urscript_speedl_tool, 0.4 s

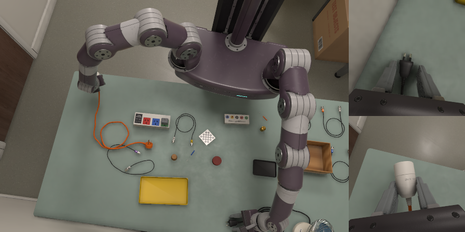R -388 1082 538, -14 86 48, 95 -1 31, 39. L 268 1147 -119, -49 87 -10, -11 5 99, 43. Base. Camera 1175, 0 95 31, 100 0 0

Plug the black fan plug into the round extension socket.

speedl(in_tool([0.000, 0.000, 0.000, 0.00, 0.00, 0.00]), a=5) # right
rq_move(251) # right
speedl(in_tool([-0.008, 0.001, 0.019, 0.00, 0.00, 0.00]), a=5) # left
rq_move(138) # left
set_base([0.000, 0.000, 0.000])
